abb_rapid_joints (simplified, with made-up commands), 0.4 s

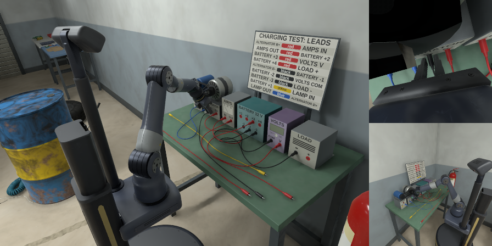R joints -30 39 73 -20 45 41, 607 251 46, 48 -1 -88, 0 -100 1, 19. Torso joints 398. Base. Camera -215 -816 723, 45 75 -48, 82 -56 -10
MoveAbsJ [-29.8,38.8,72.9,-20.3,44.9,41.0], v10, fine, tool0;
g_MoveTo 19.0;
Set_torso [397.5];
Set_base [0.0,0.0,0.0];

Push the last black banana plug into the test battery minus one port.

MoveAbsJ [-30.1,36.3,73.7,-19.6,46.5,41.1], v60, fine, tool0;
Set_base [-0.1,0.0,0.0];
